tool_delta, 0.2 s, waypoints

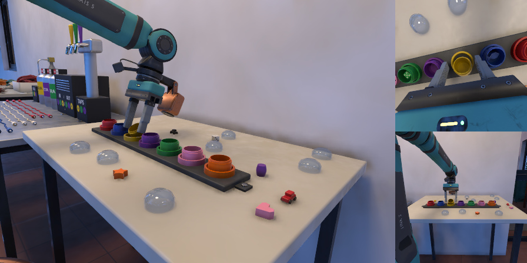R -165 143 634, -24 94 -24, -71 0 71, 62. Camera 191, 1 23 97, 100 -4 0

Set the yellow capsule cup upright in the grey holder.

R506510463500496500500
